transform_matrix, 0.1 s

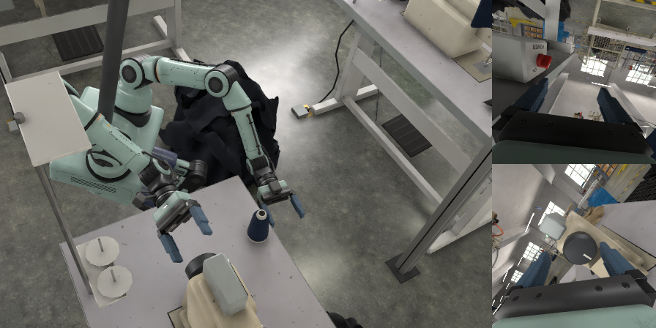R 241 -535 970, 58 -82 0, -58 -41 -70, 94. L 489 -256 703, 49 -87 0, 87 49 0, 94. Camera 341 -1061 1967, 0 62 -79, 99 12 9
right matrix: -0.572 -0.580 0.579 0.241 -0.408 -0.411 -0.815 -0.535 0.711 -0.703 -0.002 0.970; gripper: 0.094
left matrix: -0.002 0.871 0.492 0.489 0.001 0.492 -0.871 -0.256 -1.000 -0.002 -0.002 0.703; gripper: 0.094

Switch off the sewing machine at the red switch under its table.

right matrix: -0.572 -0.581 0.580 0.240 -0.409 -0.411 -0.815 -0.535 0.711 -0.703 -0.002 0.953
left matrix: -0.002 0.871 0.491 0.489 0.000 0.491 -0.871 -0.256 -1.000 -0.001 -0.001 0.687
